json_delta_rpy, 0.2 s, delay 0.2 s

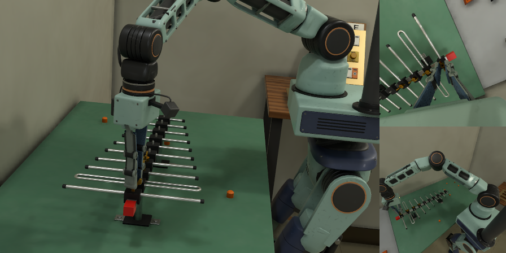R 451 461 146, 0 0 -100, 26 97 0, 14. Base. Camera 275 1578 658, 6 -94 -33, -99 -9 8

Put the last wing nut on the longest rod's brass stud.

{"arm": {"position": {"x": 0.5, "y": -0.2, "z": -3.3}, "rotation": {"roll": 0.0, "pitch": 0.0, "yaw": -7.0}, "grip": 0.00}}
